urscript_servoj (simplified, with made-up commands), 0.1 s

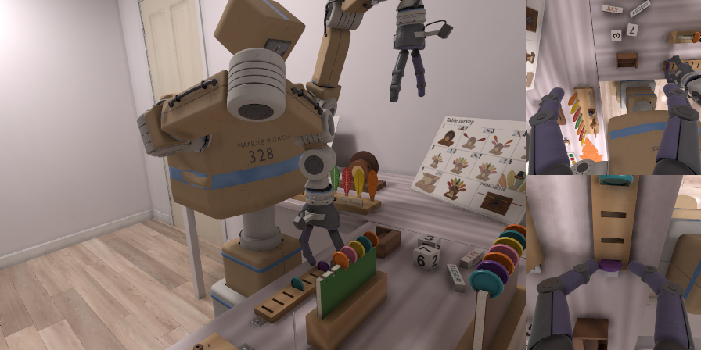R joints 110 1 -114 115 -62 7 22, 292 -79 31, 0 0 -100, -100 0 0, 39, tips 0 -28 146, 0 27 147. L joints 161 -4 -142 72 -80 80 -133, 371 173 384, 0 0 -100, 0 -100 0, 126, tips 0 75 146, 0 -74 147. Torso joints 436. Base. Camera 718 -642 424, -71 66 -25, 70 71 -8
right: servoj([1.9212, 0.0144, -1.9843, 2.0054, -1.0782, 0.1147, 0.3816])
right: rq_move(177)
right: set_thumb([0.000, -0.028, 0.146])
right: set_index([0.000, 0.027, 0.147])
left: servoj([2.8115, -0.0717, -2.4826, 1.2635, -1.3898, 1.3977, -2.3147])
left: rq_move(0)
left: set_thumb([0.000, 0.075, 0.146])
left: set_index([0.000, -0.074, 0.147])
set_torso([0.436])
set_base([0.000, 0.000, 0.0000])

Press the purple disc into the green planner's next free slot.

right: servoj([1.9217, 0.0181, -1.9849, 2.0061, -1.0778, 0.1141, 0.3787])
right: rq_move(179)
right: set_thumb([0.000, -0.025, 0.146])
right: set_index([0.000, 0.025, 0.147])
left: servoj([2.8110, -0.0721, -2.4837, 1.2632, -1.3895, 1.3980, -2.3150])
set_base([0.000, 0.000, 0.0001])
